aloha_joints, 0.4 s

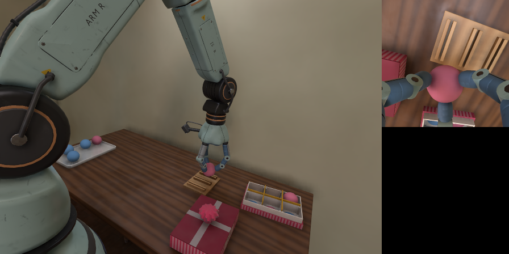R joints 14 24 114 5 34 -8, 412 -104 104, 1 1 -100, 98 -17 0, 34, tips 0 -26 146, 22 12 146, -20 12 147. Torso joints 260. Base. Camera -124 -356 435, 80 50 -33, 55 -83 7
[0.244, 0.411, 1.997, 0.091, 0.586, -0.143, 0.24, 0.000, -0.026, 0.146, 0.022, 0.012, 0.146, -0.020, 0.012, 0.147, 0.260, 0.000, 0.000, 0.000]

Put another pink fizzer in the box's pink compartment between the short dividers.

[0.428, 0.514, 1.804, 0.103, 0.687, -0.364, 0.13, 0.000, -0.017, 0.143, 0.011, 0.006, 0.142, -0.009, 0.005, 0.142, 0.260, 0.000, 0.000, 0.000]
